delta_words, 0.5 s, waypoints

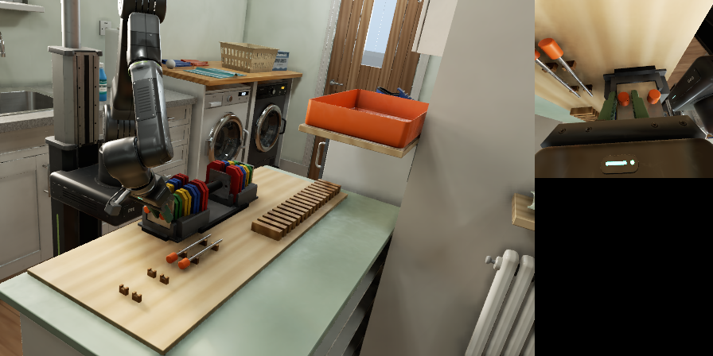R -195 491 959, 28 81 51, -87 0 49, 27. Base. Camera 573, 5 35 94, 99 -14 0

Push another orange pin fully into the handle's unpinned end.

R left 2 up 13 near 14 tipaway 0 open 3 B500500500
